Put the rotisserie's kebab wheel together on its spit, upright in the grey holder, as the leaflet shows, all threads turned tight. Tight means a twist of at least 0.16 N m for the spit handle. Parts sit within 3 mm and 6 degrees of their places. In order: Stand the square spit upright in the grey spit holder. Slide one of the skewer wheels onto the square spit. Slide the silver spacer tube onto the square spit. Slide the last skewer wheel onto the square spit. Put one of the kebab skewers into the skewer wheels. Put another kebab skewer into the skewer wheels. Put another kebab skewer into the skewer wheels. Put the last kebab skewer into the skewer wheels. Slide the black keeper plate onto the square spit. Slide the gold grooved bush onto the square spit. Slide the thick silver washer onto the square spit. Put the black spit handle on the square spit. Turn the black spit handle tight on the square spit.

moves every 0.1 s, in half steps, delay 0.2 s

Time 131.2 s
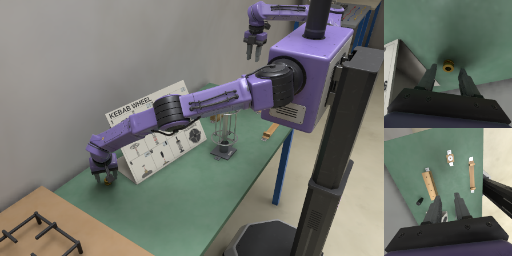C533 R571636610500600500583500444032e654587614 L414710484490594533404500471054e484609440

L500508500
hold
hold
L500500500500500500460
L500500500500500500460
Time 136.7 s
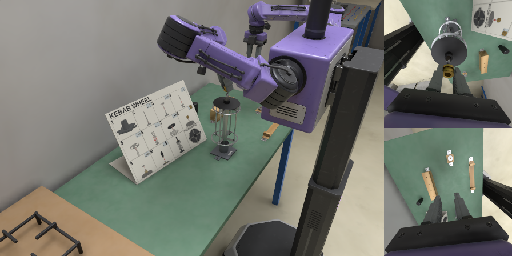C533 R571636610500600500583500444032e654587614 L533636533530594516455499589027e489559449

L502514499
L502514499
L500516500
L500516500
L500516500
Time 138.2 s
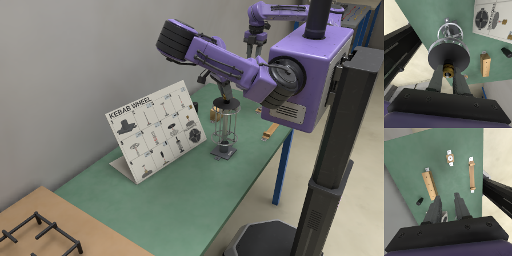C533 R571636610500600500583500444032e654587614 L533645533530594516455499589027e488562452

hold
hold
hold
hold
L498502501499500498520
hold
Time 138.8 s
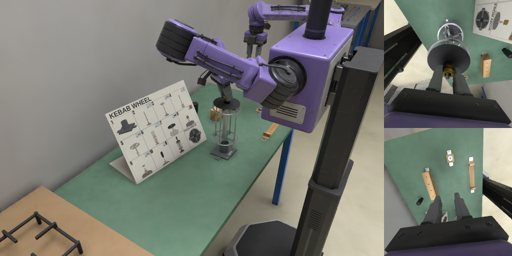C533 R571636610500600500583500444032e654587614 L534646533530594516455499589027e488562452

hold
hold
R515500510500502500520 L496484497
R538502529500506500500 L489460492
R558524544500514500500 L474440477501504502540e505486450
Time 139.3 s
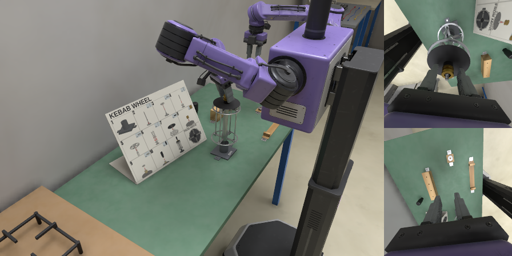C533 R571636610500600500583500444032e654587614 L533647533531594516455500589047e488563452

R566560551500522500500 L459432456500508504540e504494427
R560598545499528498500 L445440432499518507533
R549626537501532497500 L434456411499530512500
R539642527501532497500 L428474400500542513500
R533650523502532499500 L429486397500548516500
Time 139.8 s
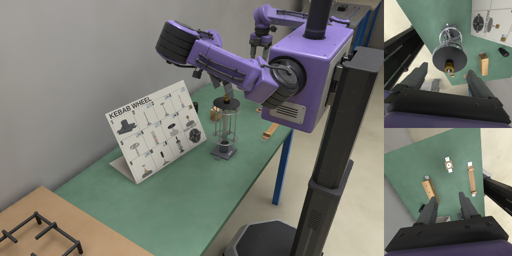C533 R580643617499600499577500436052e662600609 L528637528530594515458499591094e489561443

R532654521502532499500 L433494400500550516500
R532654521502532499500e515534478 L436496402499552519500
R530654522502532499500e508530485 L437498404499552519500
R529652521502532499500e502526490 L436498405499552519500
R525638516503528501500 L434498406499552519500
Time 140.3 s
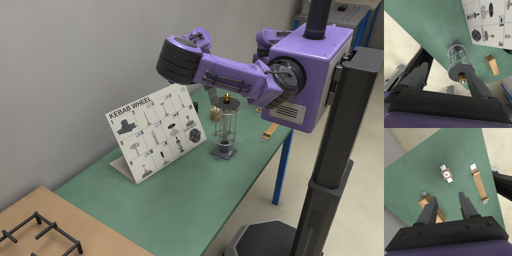C533 R586670622500600499562499421052e668609604 L515634510524597509486495599094e491566423

R518616513503522501500 L434498406499552519500
R511582508501516502500 L434496406499552519500
R507550505 L436498405499552519500
L437498407499552519500
L438498409499550519500
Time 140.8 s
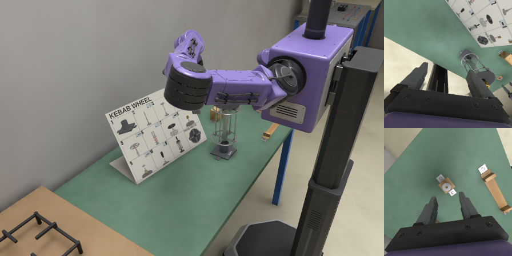C533 R590695625501600499547499412052e667613603 L503633492514599503520494598094e496574407

R500502500 L444506421498546517500
L457520441498538513500
L474526464498528510500
L486522482
hold
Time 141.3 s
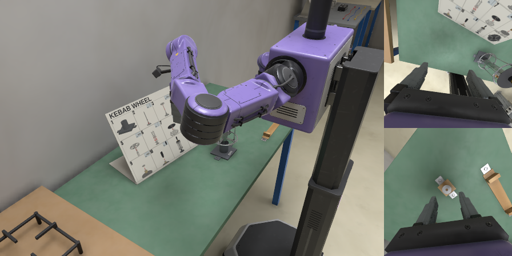C533 R591698625500600499545499411052e666614603 L492633476503600501550498587094e505587394

hold
hold
hold
hold
hold
R503524501e498516496
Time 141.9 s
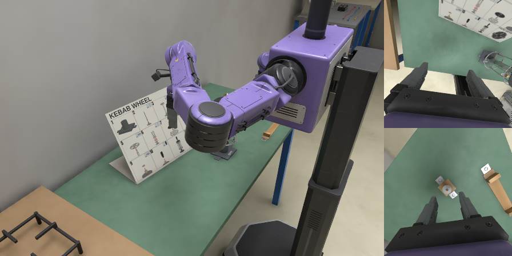C533 R591698625500600499545499411052e666613603 L490636474500600500556500583094e506590392

R505546504e494532492
R505560504
R502560504
R501556502
R501548502
R500534500503500501500
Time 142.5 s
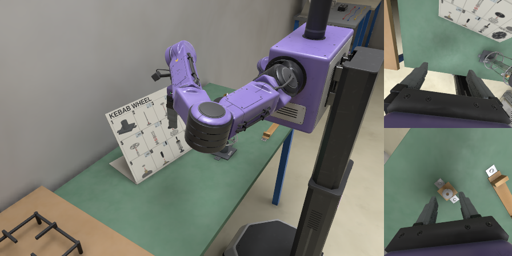C533 R591705626500600499545499411052e665618602 L490636474500600500556500583094e506590392

hold
hold
hold
hold
hold
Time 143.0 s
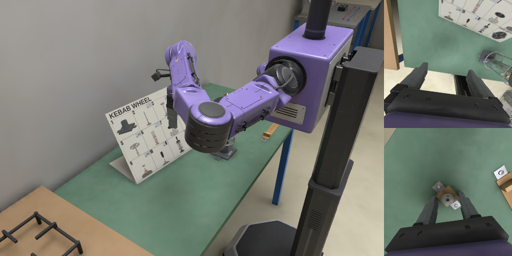C533 R591712626500600500545500411052e664623601 L490636474500600500556500583094e506590392

R500500500500500500460
R500500500500500500460
R500500500500500500460
R500500500500500500490
R500500500500500500490
R500500500500500500490
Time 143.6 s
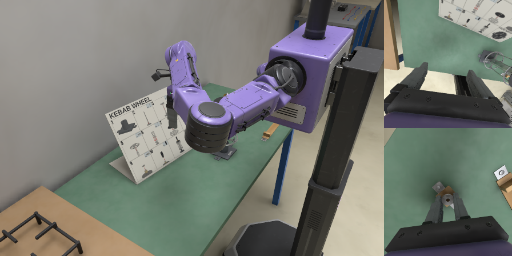C533 R591712626500600500545500411028e664623601 L490636474500600500556500583094e506590392

hold
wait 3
R500470500e506480506
R501440502500504500500e510454515
R501400502500510500500e518428520
R497374495499518498500e523430513
